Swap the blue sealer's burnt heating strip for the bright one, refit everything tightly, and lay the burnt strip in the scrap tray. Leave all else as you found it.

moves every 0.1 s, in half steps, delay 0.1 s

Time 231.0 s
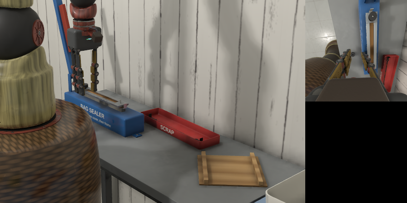C519 R451611602500600501576500565036e437457541

R508532458498460500500
R505540470500460498500
R503552478500460498500
R501560488500460500500
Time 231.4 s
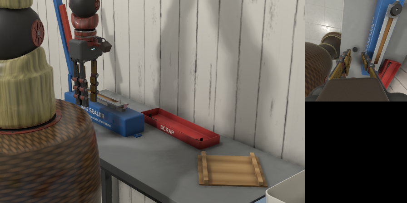C519 R453618595500600500557500582036e439459542

R500558494500466500500
R500544498500478500500
R498526496502490500500
hold
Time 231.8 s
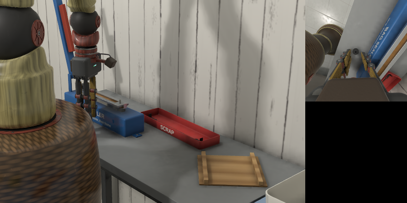C519 R453629594500600500537500593036e441465550

hold
R500494498500500500500
hold
hold
